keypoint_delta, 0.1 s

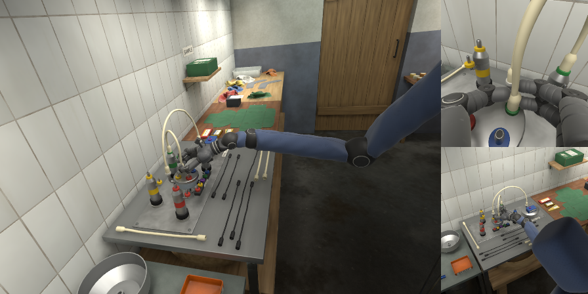R -258 569 937, -93 36 -3, -6 -6 100, 9, tips 0 -17 157, 15 11 157, -15 17 159. Base. Camera 701, -5 47 88, 99 12 0

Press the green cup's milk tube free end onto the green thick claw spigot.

R500505502499496508500498490t500517491i500491496m500484494
